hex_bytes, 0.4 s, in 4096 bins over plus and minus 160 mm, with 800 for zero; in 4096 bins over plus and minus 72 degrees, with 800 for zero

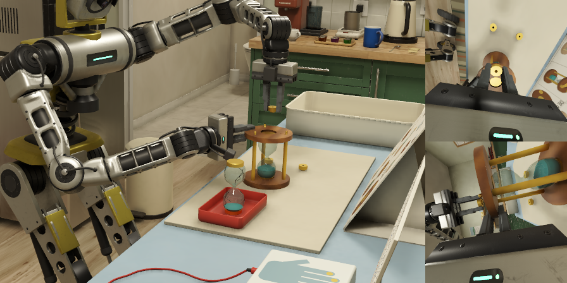R 111 512 1775, 79 0 62, 0 100 0, 12. L 173 456 1825, 0 100 0, 92 0 -40, 23. Base. Camera 1451, 1 29 96, 100 -3 0

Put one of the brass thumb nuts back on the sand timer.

800800800800800800FFB6B277B8F8801801673FF7800800800
